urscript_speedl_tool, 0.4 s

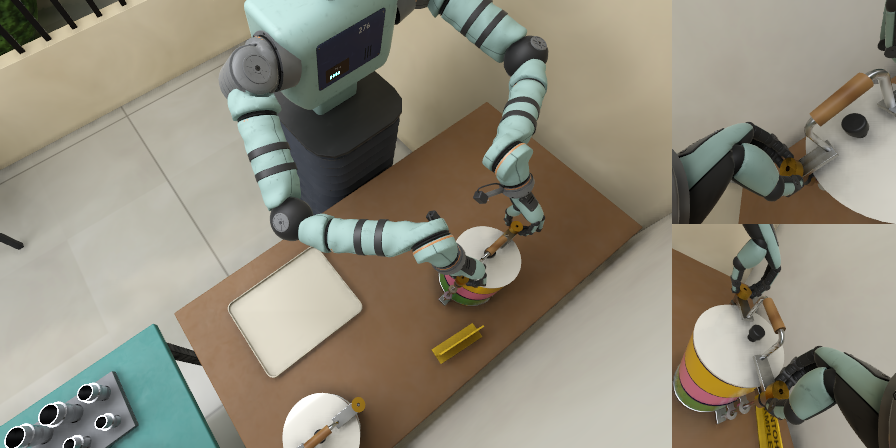R 232 814 247, 0 100 0, 96 0 -28, 19, tips 13 24 104, 18 56 105, 4 56 105. L 371 812 365, 0 100 0, -78 0 62, 20, tips 13 -23 104, 18 -55 106, 3 -55 105. Base. Camera 1020, -5 90 43, 100 6 0

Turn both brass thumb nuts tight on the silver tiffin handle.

speedl(in_tool([0.002, 0.003, 0.000, 0.02, -0.01, 1.64]), a=5) # right
rq_move(240) # right
set_thumb([0.000, 0.000, 0.000]) # right
set_index([0.000, 0.000, 0.000]) # right
set_middle([0.000, 0.000, 0.000]) # right
speedl(in_tool([-0.003, 0.001, 0.000, 0.00, -0.01, 1.64]), a=5) # left
rq_move(241) # left
set_thumb([0.000, -0.013, -0.005]) # left
set_index([0.002, 0.007, -0.005]) # left
set_middle([-0.001, 0.004, 0.001]) # left
set_base([0.000, 0.000, 0.000])
